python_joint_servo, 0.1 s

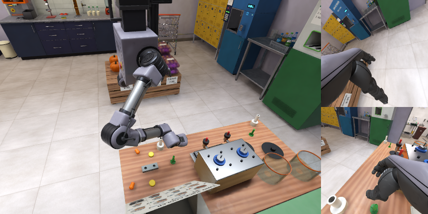R joints -57 33 126 41 -24 10, 182 -280 185, -2 44 -90, 100 5 0, 50, tips 15 15 124, 23 79 126, 5 79 126, -11 40 66, -27 38 59. L joints -21 7 133 -14 -81 33, 340 340 292, 0 0 -100, -87 -50 0, 96, tips 15 12 123, 26 -105 124, 5 -106 125, -16 -106 122, -40 -102 103. Torso joints 607. Base. Camera -174 -871 1038, 28 72 -64, 94 -34 3
right.servo_j([-0.995, 0.583, 2.198, 0.718, -0.414, 0.177])
right.gripper.move(0.050)
right.move_thumb(0.015, 0.015, 0.124)
right.move_index(0.023, 0.079, 0.126)
right.move_middle(0.005, 0.079, 0.126)
right.move_ring(-0.011, 0.040, 0.066)
right.move_little(-0.027, 0.038, 0.059)
left.servo_j([-0.362, 0.119, 2.319, -0.238, -1.408, 0.568])
left.gripper.move(0.096)
left.move_thumb(0.015, 0.012, 0.123)
left.move_index(0.026, -0.105, 0.124)
left.move_middle(0.005, -0.106, 0.125)
left.move_ring(-0.016, -0.106, 0.122)
left.move_little(-0.040, -0.102, 0.103)
torso.move(0.607)
base.move(0.000, 0.000, 0.000)

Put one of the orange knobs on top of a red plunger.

right.servo_j([-1.040, 0.534, 2.139, 1.051, -0.414, -0.263])
right.move_index(0.023, 0.079, 0.125)
right.move_ring(-0.012, 0.040, 0.065)
right.move_little(-0.028, 0.037, 0.059)
left.servo_j([-0.362, 0.121, 2.320, -0.237, -1.408, 0.570])
